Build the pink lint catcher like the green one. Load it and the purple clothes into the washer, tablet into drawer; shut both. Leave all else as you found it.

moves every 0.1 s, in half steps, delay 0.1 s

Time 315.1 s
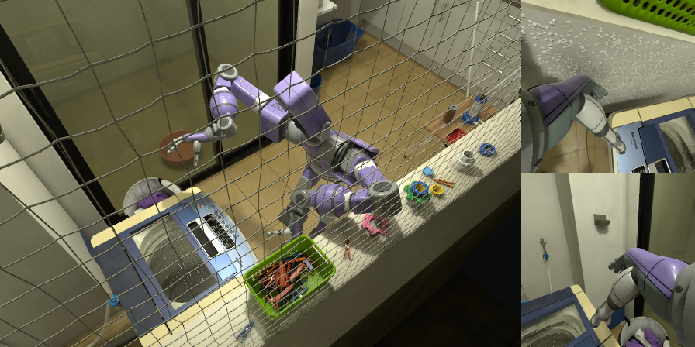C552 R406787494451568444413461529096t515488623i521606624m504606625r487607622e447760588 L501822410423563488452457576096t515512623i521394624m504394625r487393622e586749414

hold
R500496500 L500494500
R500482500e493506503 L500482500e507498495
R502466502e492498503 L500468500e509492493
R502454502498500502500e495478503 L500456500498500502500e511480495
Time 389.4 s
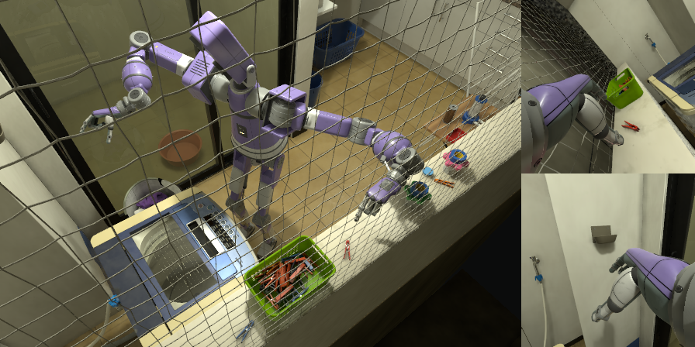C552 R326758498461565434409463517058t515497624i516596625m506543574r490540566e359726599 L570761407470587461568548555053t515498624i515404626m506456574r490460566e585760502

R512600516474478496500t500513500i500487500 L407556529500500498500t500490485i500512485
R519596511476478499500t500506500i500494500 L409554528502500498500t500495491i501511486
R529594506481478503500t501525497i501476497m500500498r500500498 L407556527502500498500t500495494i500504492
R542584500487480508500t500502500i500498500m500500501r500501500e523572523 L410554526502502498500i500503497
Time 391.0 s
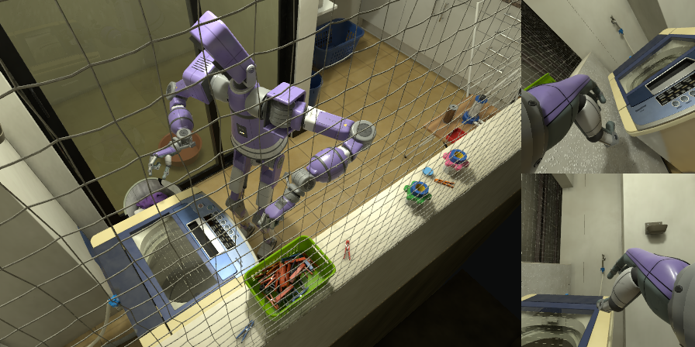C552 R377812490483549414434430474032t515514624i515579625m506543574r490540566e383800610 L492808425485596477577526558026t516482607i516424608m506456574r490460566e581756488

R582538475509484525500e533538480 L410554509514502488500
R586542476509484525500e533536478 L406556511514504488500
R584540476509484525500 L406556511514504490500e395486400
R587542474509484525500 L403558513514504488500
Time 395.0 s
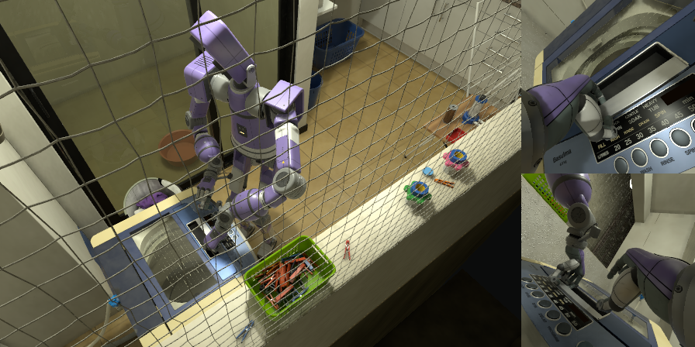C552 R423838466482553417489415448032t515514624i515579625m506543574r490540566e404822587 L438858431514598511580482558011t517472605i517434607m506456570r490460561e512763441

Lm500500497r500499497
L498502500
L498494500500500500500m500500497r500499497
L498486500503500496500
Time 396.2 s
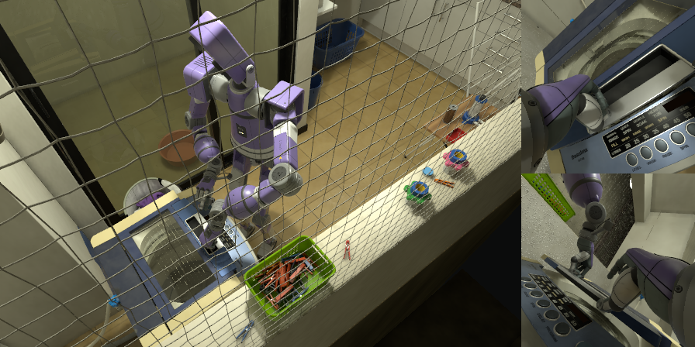C552 R423839466482553417489415448032t515514624i515579625m506543574r490540566e404822587 L436847430524595518577470556000t521442590i519444605m506455563r490457555e508754440

R478500467 L514478514505500493500t501495499i508530475e498480498
R478500467 Lt501494497i508532473
R480500471 L516498516t501494497i508532472
R490498484 Lt501495498i509533471
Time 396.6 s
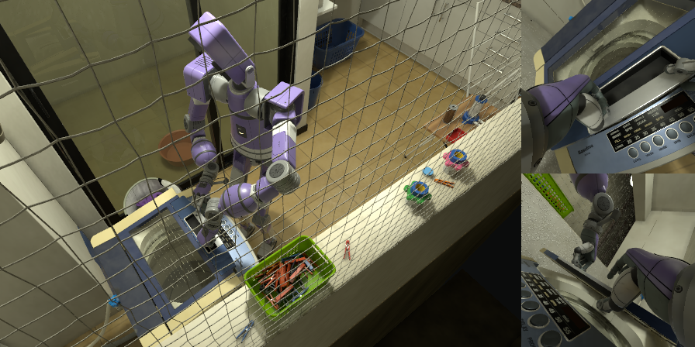C552 R418840459482553417489415448032t515514624i515579625m506543574r490540566e403823581 L436842429529593521575464555000t522439592i519445607m506455563r490457555e506750439

Li509533469
Lt501496498
L503496505500500500500
R503498505
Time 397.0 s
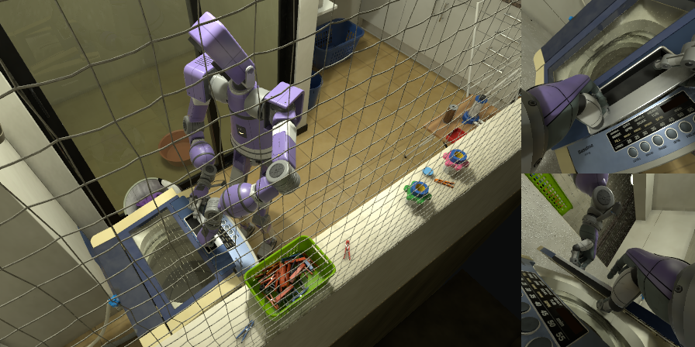C552 R416840456482553417489415448032t515514624i515579625m506543574r490540566e402823579 L436842430529593521575464555000t522437592i519444608m506455563r490457555e507750439

Li509533470
Lt500496499
hold
Lt500496499i508531471m500500499r500499500
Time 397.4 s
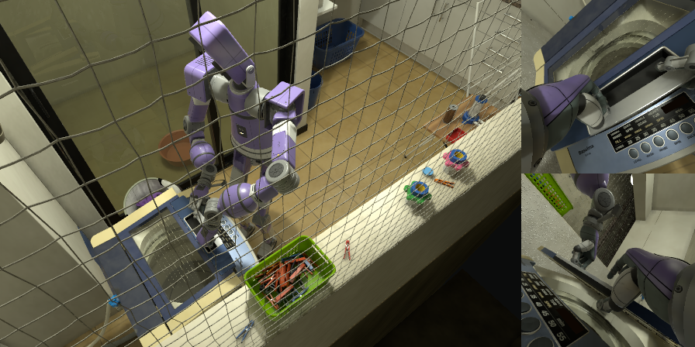C552 R417839456482553417489415448032t515514624i515579625m506543574r490540566e402823579 L436842429529593522575464555000t523437592i519447607m506455563r490457555e506751440

Lt499499502i507529475m500499498r500499498
Lt498502504i506527479m500499497
Lt498505506i506524483r500499498
Lt498507507i505520486m500499498r500499498
Lt497509508i503516489m500499498
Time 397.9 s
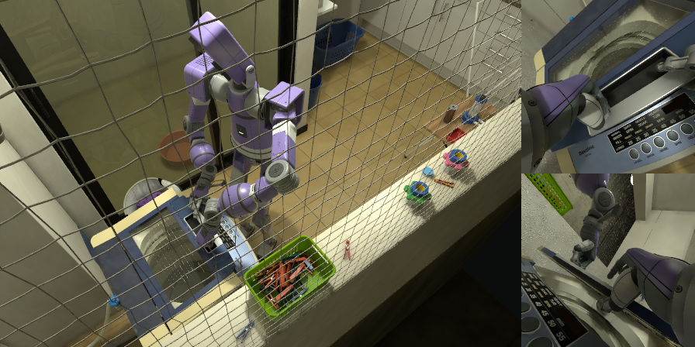C552 R416839456482553417489415448032t515514624i515579625m506543574r490540566e402823579 L435842429529593522575464555000t522440593i519448609m506454560r490456554e506751439

Lt497511510i503511493
Lt497514511i502508496
Lt497513510i502507496m500501502r500500502
Li501509494m500501505r500501504
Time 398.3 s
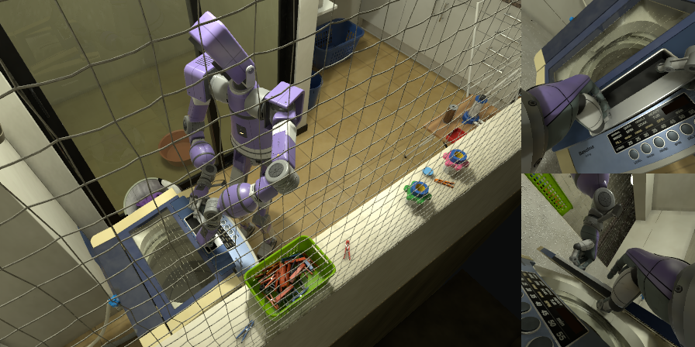C552 R417840456482553417489415448032t515514624i515579625m506543574r490540566e402823579 L435841429529593522575464555000t520446598i519446611m506454558r490456553e506750439

Lm500502507r500501505
Lt499504503m500501506r500502505
R500496500 Lt501493496i502520486m500501504r500501504
R499496496 Lt503483487i504528475
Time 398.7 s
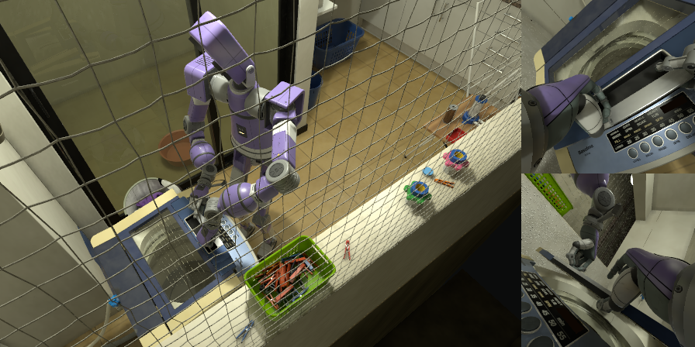C552 R417840457482553417489415448032t515514624i515579625m506543574r490540566e402823579 L436842430529593522575464555000t518456605i519443613m506456565r490458558e506751439

R497494493 Lt502489492i504522481m500500502r500500502
R497494493t500501500 L507498505t500507501i501504491m500500504r500501503
Lt496528509i498484496m500500506r500501505
Lt496533510i497479497m500500505r500501505
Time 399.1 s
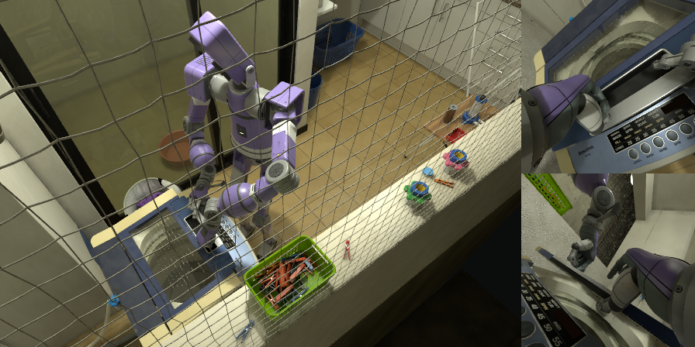C552 R416839455482553417489415448033t515513624i515579625m506543574r490540566e402823578 L435842429529593522575464555000t519447597i519445610m506456568r490459561e506751439

L506486503495500505500t498525507i497480498m500500504
Rt499505500 L504474501490500513500t500513502i498491500
L514458500485500520500t501505499i500498500m500500501
R498498500t498507499 L530448500482500526500i500502501
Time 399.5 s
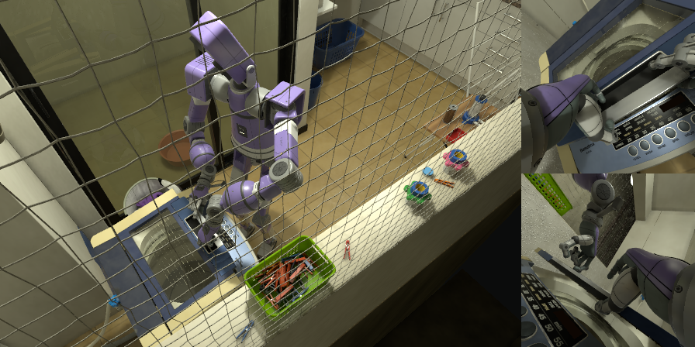C552 R416839455482553417489415448036t516510624i515579625m506543574r490540566e402823578 L437839430525595518576469557025t516480608i516423607m506456574r490460566e510749439

Rt498508499 L559450500480498525500
Rt498509499 L585458500483494524500
Rt497509500 L603460498483494522500
R498496500 L604456496481496518500
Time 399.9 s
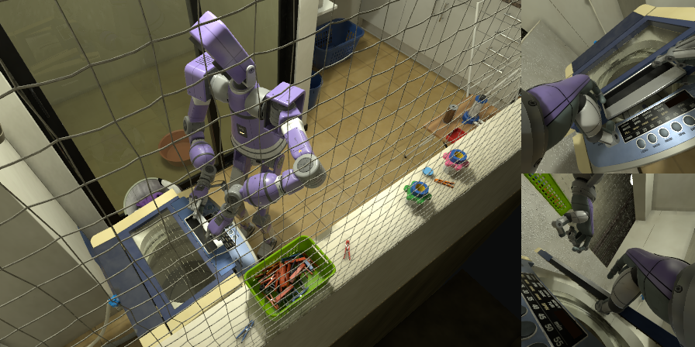C552 R416839455482553417489415448035t517512624i515579625m506543574r490540566e402823578 L448829430507600504579491561026t517482606i516425608m506456574r490460566e533747443

R496478499500504500500t497509500 L596444493478500511500
R496452497502508500500 L582432489477506505500
R491422493504510501500t497511500 L567420485478512499500
R485404490504512499500e492498483 L555412484477516493500
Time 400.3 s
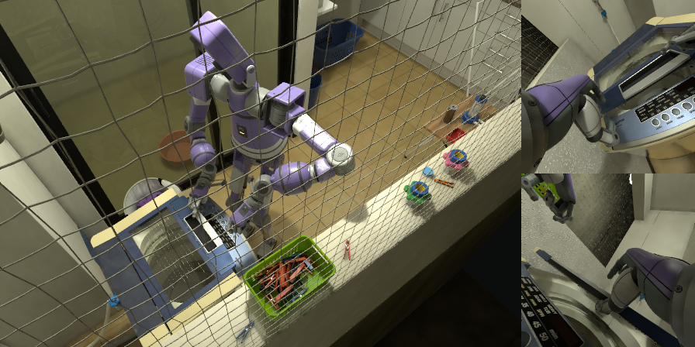C552 R416835455480553418487415448035t516511624i515579625m506543574r490540566e404824578 L467817428498599489579509560026t517482606i516425608m506456574r490460566e560749458

R478396485506512499500t497512499e473492466 L547406480475520488500
R471400478508508499500e461486450 L541406480474522486500
R464400471508508497500t498512499e454482439 L543402480474522484500
R458402468510508497500 L543402484474524484500
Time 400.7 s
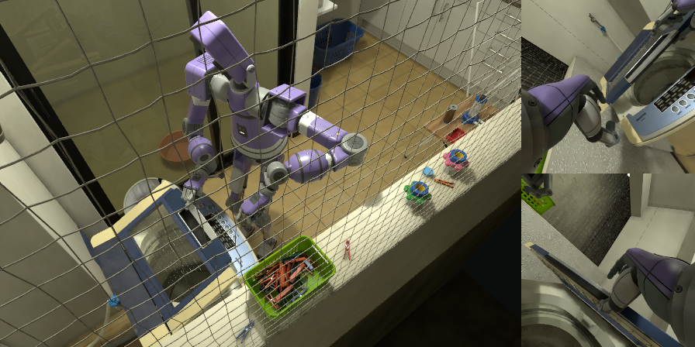C552 R412816453474557422482418446034t515513624i515579625m506543574r490540566e400822572 L478797424501596471587513547026t517482606i516425608m506456574r490460566e571751470

R452406465510508497500t498512499 L542408488476526483500
R449412462513506496500 L542418492480526481500
R443416458513508496500e453454419 L538426499484528482500e505510509
R436422453513508496500 L536432505489530480500
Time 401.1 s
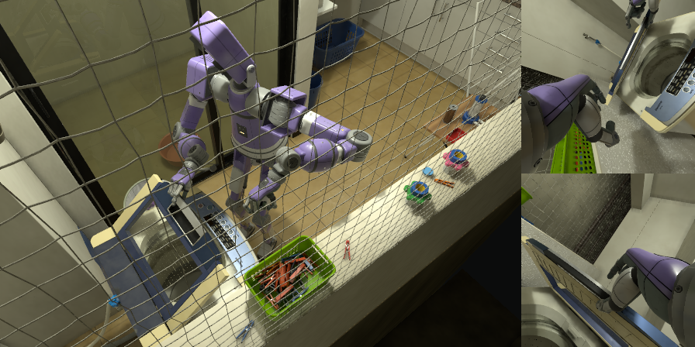C552 R404797446472564428476423441033t515514624i515579625m506543574r490540566e392817557 L488777421506589454596508528026t517482606i516425608m506456574r490460566e575753476

R430428450513508496500 L535442511491530479500
R425434447513508496500 L532452517495530475500
R423446445508510497500 L527464522499530476500
R419448444507510497500 L525470526501530476500
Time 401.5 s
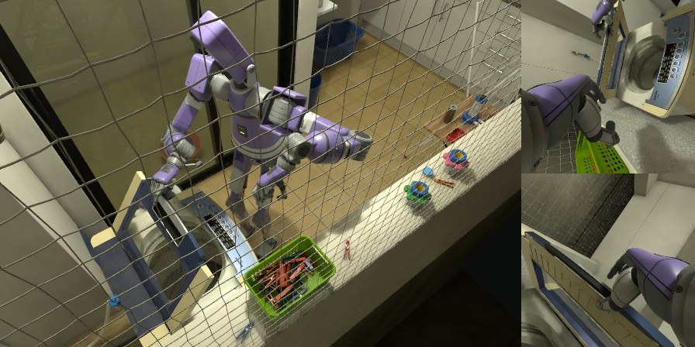C552 R391782437471571436470430435031t516516624i515579625m506543574r490540566e384806541 L496764424508584447600495507026t517482606i516425608m506456574r490460566e575753476

R417454444504510499500e476442454 L524478530504528474500
R417458444502508500500t497507499e478444458 L522484533508528475500
R419468446502508500500t497505499e485452464 L517486535508528475500
R424478451500508500500t497503500e492458469 L517488535508526475500
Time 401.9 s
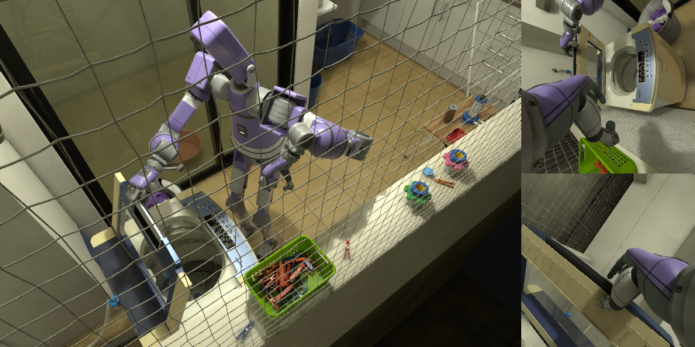C552 R375772425468574441465433435027t515519624i515579625m506543574r490540566e380794530 L501759431511584447596477484026t517482606i516425608m506456574r490460566e574751474

R431480456498506502500t498501500 L519488535508526475500
R441488463498506502500t498500500 L519488535510526475500
R448494468t498499500 L516490531507522479500
R450496469500504500500t498498500 L511492522504516484500
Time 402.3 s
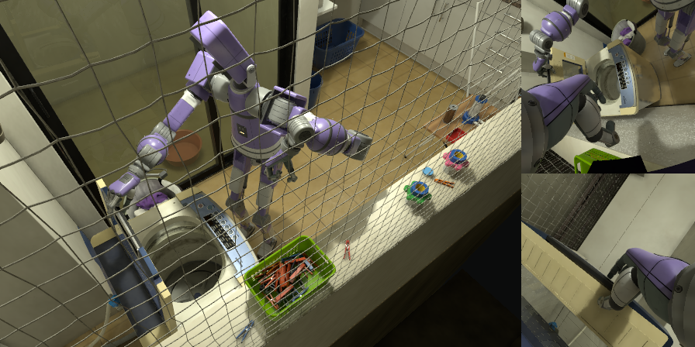C552 R362768416466574443462433436026t515520624i515579625m506543574r490540566e379786524 L505757438516585449585462464026t517482606i516425608m506456574r490460566e572747472

R452496469500504500500t498498500 L506494513503510490500
R456498472500504502500t498498500 L501498504
R469500479t498498500
Rt498498500 L500500500500500500500
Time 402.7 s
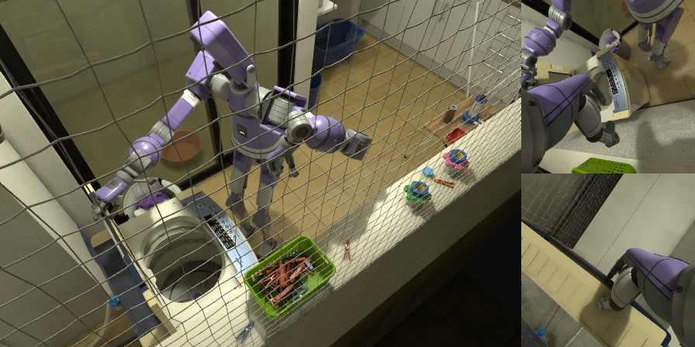C552 R353767409464575444460433437030t514517624i515579625m506543574r490540566e380780520 L507755442518585450579457456026t517482606i516425608m506456574r490460566e571746470

Rt499498500 L500500500
hold
hold
Rt500499500 Lt500501502i500498503
Lt501506510i498491512
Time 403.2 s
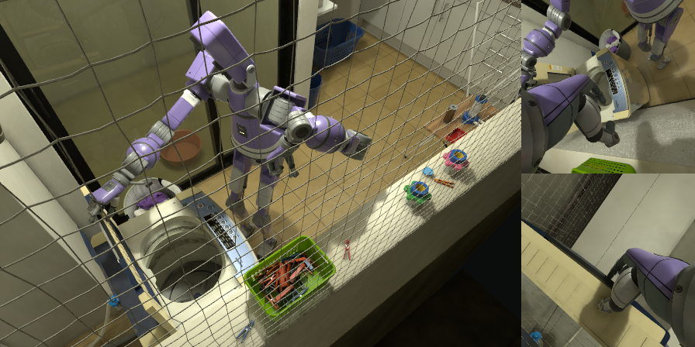C552 R351767408463574444460433438032t513514624i515579625m506543574r490540566e380780519 L507755442518585450579457456026t517482606i516425608m506456574r490460566e571746471

Rt501499500 Lt501515516i499480516
Rt501500500 Lt500525514i500475511
Lt499523507i501484504
Rt501501500 Li500491499
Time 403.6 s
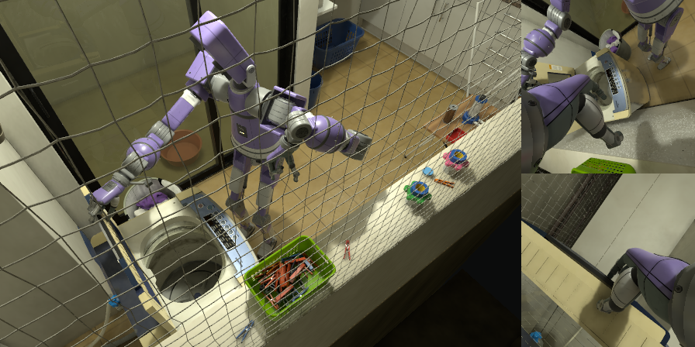C552 R351767408463574444460433438033t514514624i515579625m506543574r490540566e380780519 L507755442518585450579457456059t517502623i515400624m506456574r490460566e571746471

Lt498506499
hold
hold
R504476503
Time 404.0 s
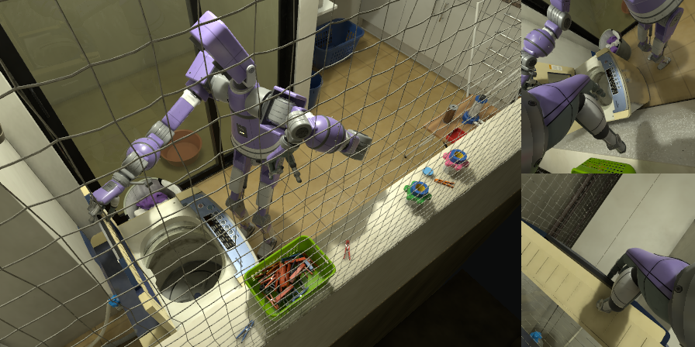C552 R351767408463574444460433438032t515514624i515579625m506543574r490540566e380780519 L507755442518585450579457456071t515512623i515395623m506456574r490460566e571746471

R509454507
R511444520500502500500
R509456536504504501500
R503482561508508503500
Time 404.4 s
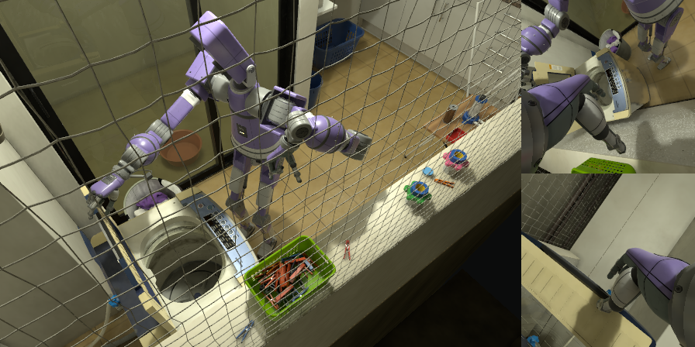C552 R353759411463574444459433438032t515514624i515579625m506543574r490540566e379777519 L507755441518585450579457456071t515512623i515395623m506456574r490460566e571746471

R498510585509512505500e469528548
R494530596511514506500
R492532600511514506500
R494534600511516506500
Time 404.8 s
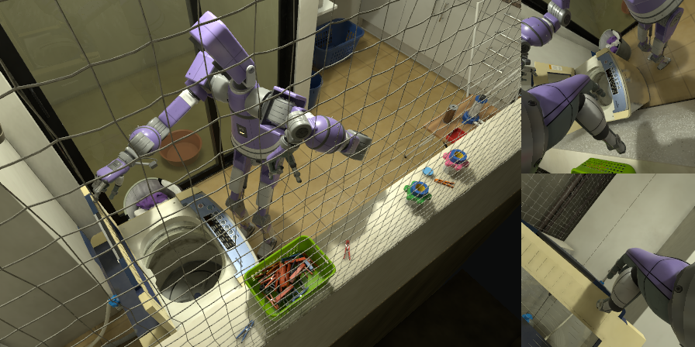C552 R352760429456576452457435437032t515514624i515579625m506543574r490540566e374782527 L507755442518585450579457456071t515512623i515395623m506456574r490460566e571746470

R494536602513516506500
R494534600513514506500
R492536600514514504500e480520568
R490540598514516504500e482516570
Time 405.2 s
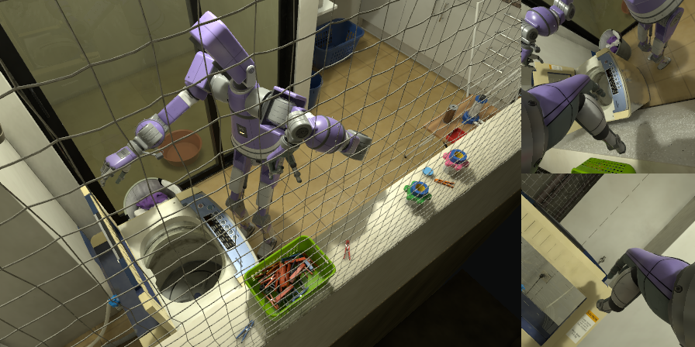C552 R350767451448577464453438437032t515514624i515579625m506543574r490540566e369789541 L507755441518585450579457456071t515512623i515395623m506456574r490460566e571746470

R489542595516516502500
R487550595518516501500
R483554589519516497500
R480558584521518495500
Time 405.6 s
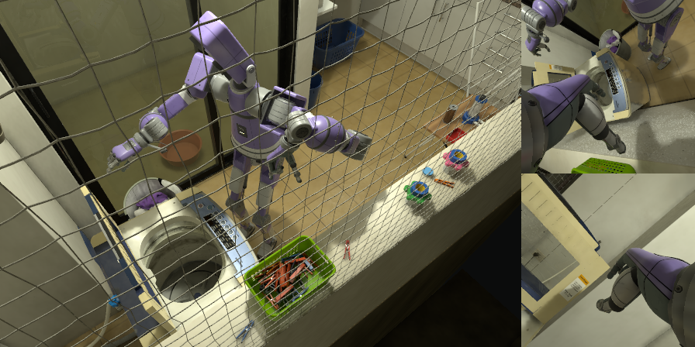C552 R347777471443579478447444436032t515514624i515579625m506543574r490540566e366792555 L507755442518585450579457456071t515512623i515395623m506456574r490460566e571746471

R478564582523518493500
R477568578525518491500
R476570573526518489500
R474572569526518488500e497498550
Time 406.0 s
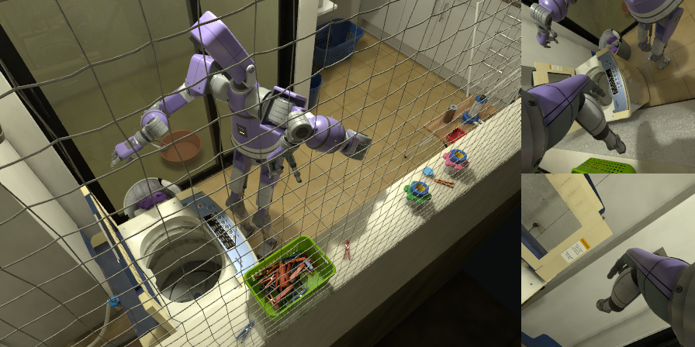C552 R342790489446584499437458435032t515514624i515579625m506543574r490540566e365794569 L507755442518585450579457456071t515512623i515395623m506456574r490460566e571746471

R474576569526518486500
R474574567524516487500
R474576569522516487500
R474576571520516487500
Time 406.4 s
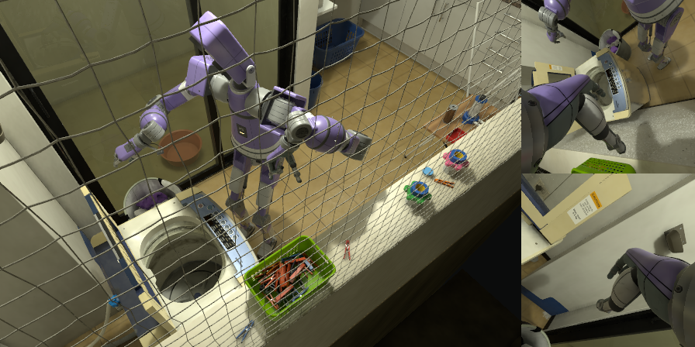C552 R337806504455587520426476437032t515514624i515579625m506543574r490540566e365794579 L507755441518585450579457456071t515512623i515395623m506456574r490460566e571746470

R474576571518516486500
R474574569516516488500
R476578569514514488500
R478578570512514488500e508488546
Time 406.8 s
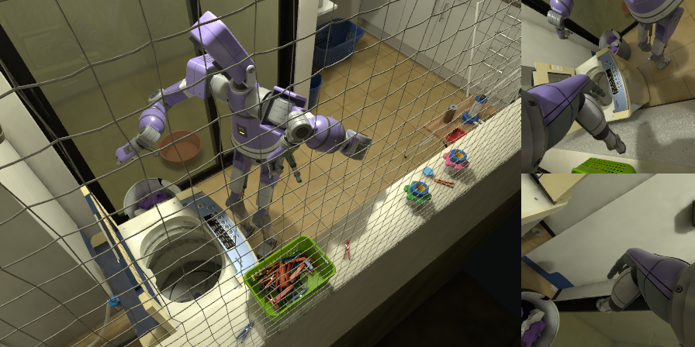C552 R331822520466587536417491444032t515514624i515579625m506543574r490540566e367794589 L507755442518585450579457456071t515512623i515395623m506456574r490460566e571746470

R478576572510514487500
R478574572508514487500
R478576570508512489500
R478576570506512489500
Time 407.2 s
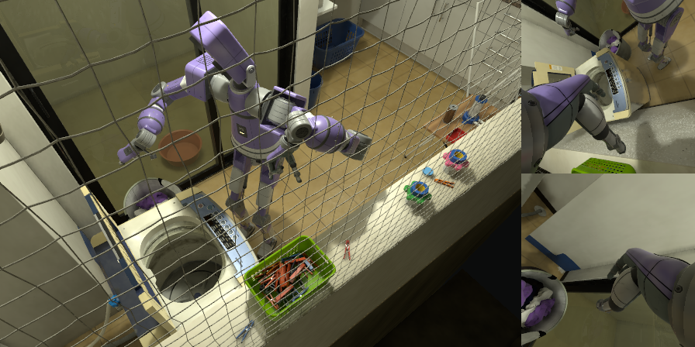C552 R327839535478587545412503453032t515514624i515579625m506543574r490540566e368791599 L507755442518585450579457456071t515512623i515395623m506456574r490460566e571746470

R478576570506514489500
R478574570506514489500
R480572568506512489500
R484558556503508490500
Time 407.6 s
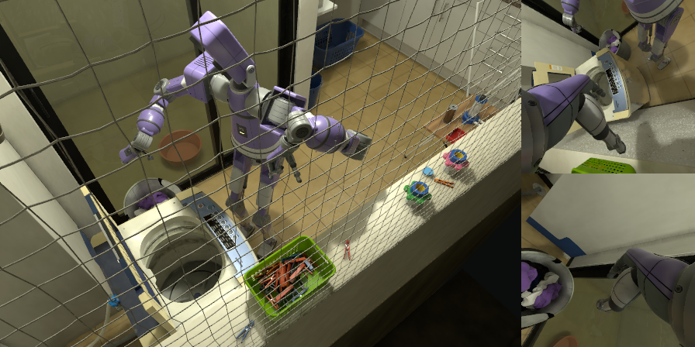C552 R322855550490586551408512462032t515514624i515579625m506543574r490540566e371791605 L507755442518585450579457456071t515512623i515395623m506456574r490460566e571746470

R488542541503506494500
R493522519502504498500
hold
hold
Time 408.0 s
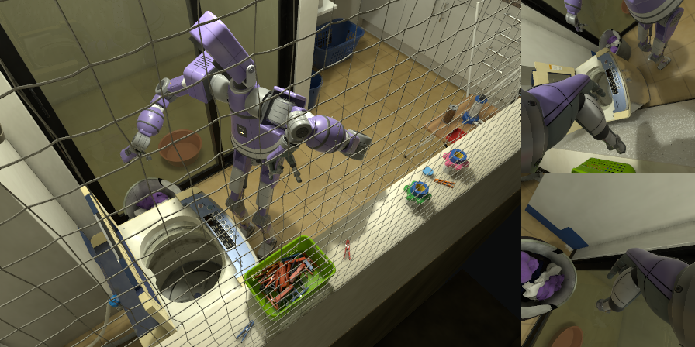C552 R320862557496585553407516466032t515514624i515579625m506543574r490540566e372791606 L507755442518585450579457456071t515512623i515395623m506456574r490460566e571746470

hold
hold
hold
R500500500
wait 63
R502506502 L498506498
R501516504500500498500e498510500 L498516498502500498500e497514493
R503528505502500498500e496520499 L498526498e493526491
